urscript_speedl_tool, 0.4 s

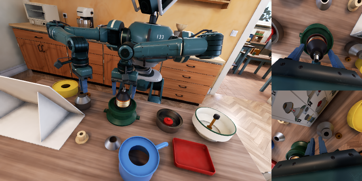R -212 350 501, 3 100 -6, -69 6 72, 14. L -17 343 484, 1 100 0, -98 1 17, 82. Base. Camera 481, 7 54 84, 99 -13 0

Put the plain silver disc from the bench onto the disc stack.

speedl(in_tool([0.000, 0.000, 0.000, 0.00, 0.00, 0.00]), a=5) # right
rq_move(223) # right
speedl(in_tool([0.001, 0.000, 0.018, 0.00, 0.00, 0.00]), a=5) # left
rq_move(65) # left
set_base([0.000, 0.000, 0.000])
